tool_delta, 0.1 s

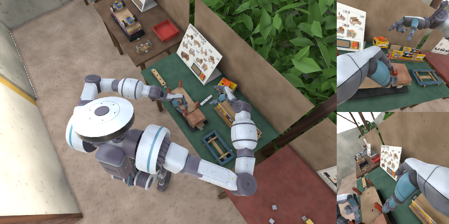R 201 1334 725, -73 64 24, 31 -1 95, 79, tips 21 -10 153, 22 125 154, 8 54 93. L -10 1426 663, 45 66 -60, -81 0 -59, 2, tips 22 -41 153, 25 -71 155, 9 -56 79. Base. Camera 1574, -8 91 41, 100 9 0

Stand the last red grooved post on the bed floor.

R500500500500500500501i500500500m500500500 L498499501500500500498t503484495i502516494m500500500 B500500500
